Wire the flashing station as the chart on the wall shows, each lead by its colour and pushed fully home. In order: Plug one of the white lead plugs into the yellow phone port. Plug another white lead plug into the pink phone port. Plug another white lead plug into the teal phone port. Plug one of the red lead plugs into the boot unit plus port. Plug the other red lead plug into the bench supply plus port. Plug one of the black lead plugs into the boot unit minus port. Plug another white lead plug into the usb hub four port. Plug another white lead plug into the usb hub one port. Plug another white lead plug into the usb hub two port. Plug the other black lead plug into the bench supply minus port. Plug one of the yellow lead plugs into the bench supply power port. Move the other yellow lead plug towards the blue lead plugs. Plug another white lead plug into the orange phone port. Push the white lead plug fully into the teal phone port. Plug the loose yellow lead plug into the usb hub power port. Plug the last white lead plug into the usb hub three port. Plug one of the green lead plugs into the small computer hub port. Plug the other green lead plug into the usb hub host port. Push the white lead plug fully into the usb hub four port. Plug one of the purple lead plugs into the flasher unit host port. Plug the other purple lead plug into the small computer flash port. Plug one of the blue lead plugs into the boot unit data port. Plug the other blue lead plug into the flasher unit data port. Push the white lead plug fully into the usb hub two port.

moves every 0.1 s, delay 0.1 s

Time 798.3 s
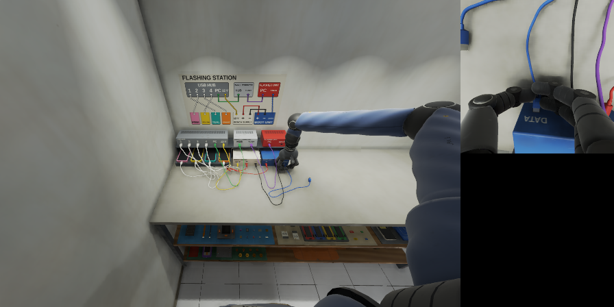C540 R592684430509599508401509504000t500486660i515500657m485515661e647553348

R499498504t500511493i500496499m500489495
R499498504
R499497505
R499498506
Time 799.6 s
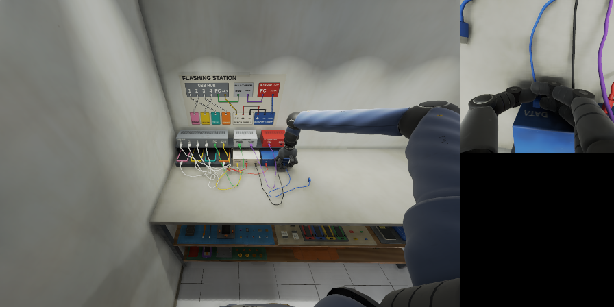C540 R592684433509599507400509504000t500486659i515499657m485515661e645554351

R499498501e499498502
R498498500t500506495i500503500m500492496
Rt500497499i500513502m500500498
R498498501t500492501i500515502m500505499
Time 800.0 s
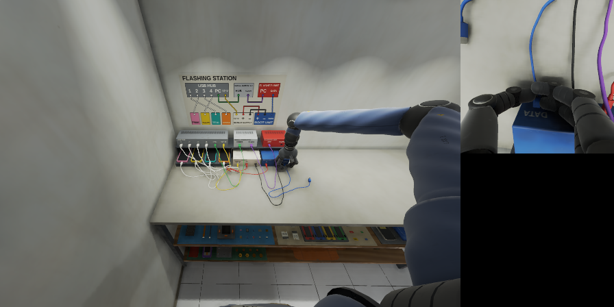C540 R592685432509599507400509504000t500486659i515500657m485515661e645553350

Rt500491501i500521503m500507499
Rt500492501i500520504m500507500
Rt500497499i500512502
Rt500500499i500503501m500505501
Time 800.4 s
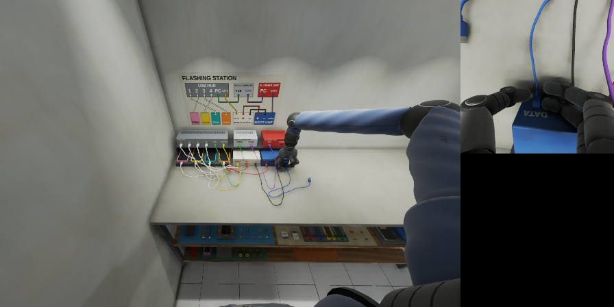C540 R592685432509599507400509504022t500476660i515522660m485520659e645553350

Ri500498500
hold
hold
R500488496499500504500
R504479491497501508500
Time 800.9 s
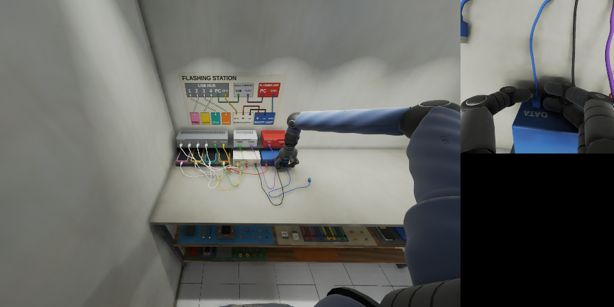C540 R592684432508599507400508504022t500477659i515521660m485522660e645553350

R517478482496504507500m500500501
R529484475496507504500t500496500i500504500m500503500
R535490469496508502500m500502500
R535496465497508501500e528501470
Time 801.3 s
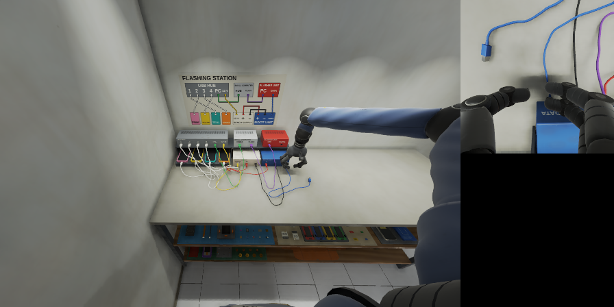C540 R601677424500600502401500511026t500475659i515523660m485525660e655551340

R533501463499508500500e527502468
R530503464499507500500e526504468
R526504468499505500500e522503472
R521503472499504500500
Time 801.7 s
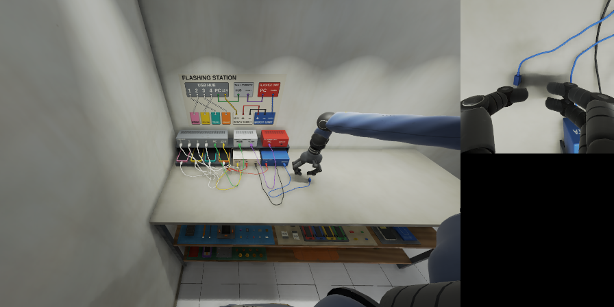C540 R615677409500600501402499522029t500473659i515525660m485525660e668551326

R515501479499503500500
R511502485500502499500
R506500492500501499500
hold
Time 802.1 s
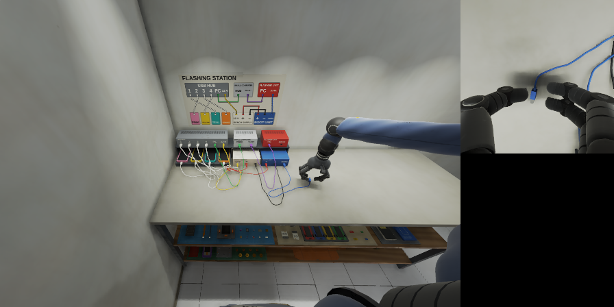C540 R622679401500600501403500526029t500473659i515525660m485525660e674552317

hold
hold
R500505501500502500500t500503499i500499499m500499499
R501512503500504500500t500506498i500496499m500496499
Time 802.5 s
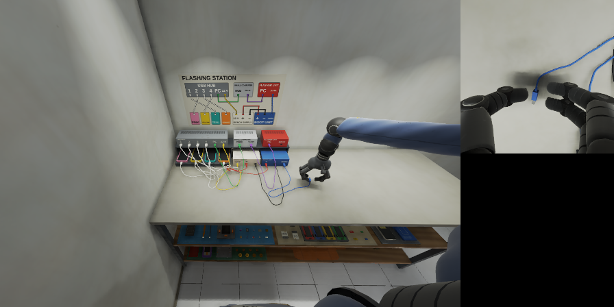C540 R622679401500600500403500526029t500473659i515525660m485525660e675552316

R500516504500505500500t500502500i500499500m500499500
R500516503500504500500t500504499i500497499m500497499
R500513500t500506497i500495498m500495498
R499508499t500508496i500493497m500493497
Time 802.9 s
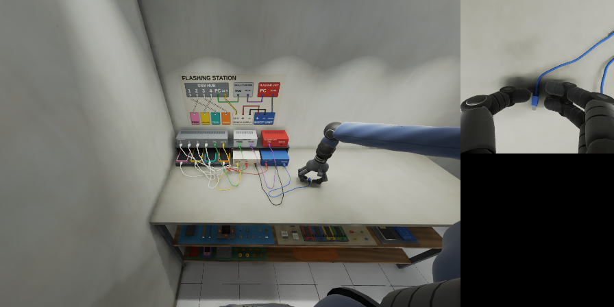C540 R622687403500600499405500532021t500478658i515522659m485523659e673555319

R499503499t500498501i500500501m500500501
Rt500495503m500502502
hold
Rt500503502i500496501m500496501
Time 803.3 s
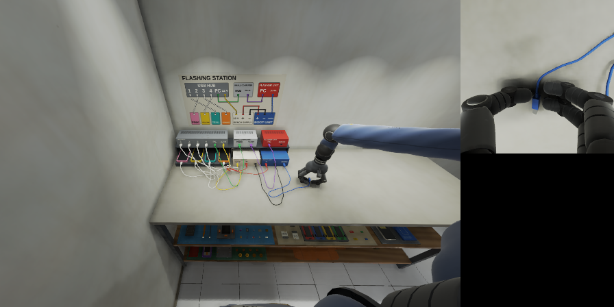C540 R622689403500600500405500532019t500479658i515520659m485520660e673556319

Rt500505501
Rt500505500i500495500m500495500
Rt500504500i500495500m500495500
Rt500503500i500495500m500495500
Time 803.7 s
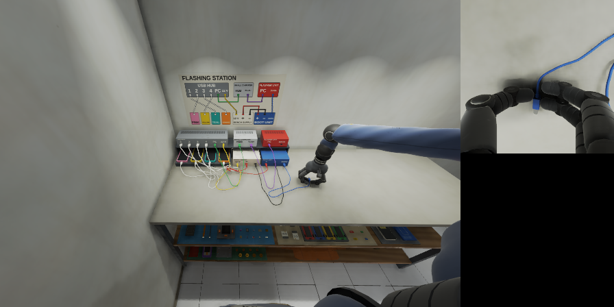C540 R622688403500600500405500532010t500483659i515516660m485516660e673556319

Rt500498500i500495500m500499500
Ri500495500m500501499
Ri500495500
Ri500495500
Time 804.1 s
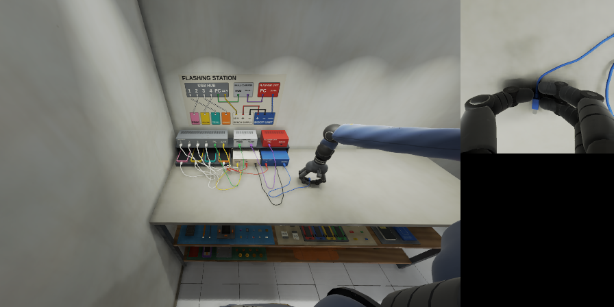C540 R622688403500600500405500532008t500482659i515510660m485515660e673556319

Ri500495500
Rt500501500i500498500
Rt500505498i500498498m500497499
Rt500509496i500496497m500494498
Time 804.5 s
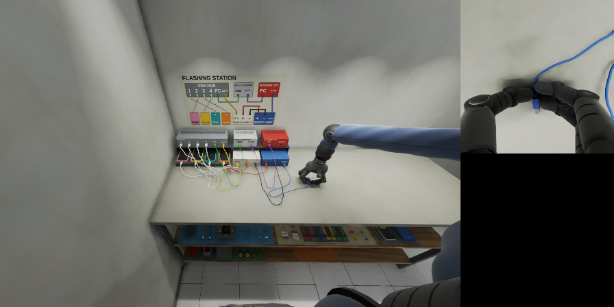C540 R622688403500600500405500532006t500482659i515505660m485515660e673556319

hold
Rt500505498i500497499
Rt500505498
hold
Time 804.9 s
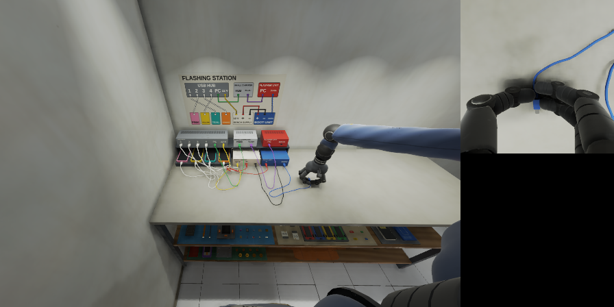C540 R622688403500600500405500532002t500485658i515505659m485514660e673556319

Rt500506497i500496498m500494498
hold
hold
Rt500506497i500496498
R499494499t500507497m500493497
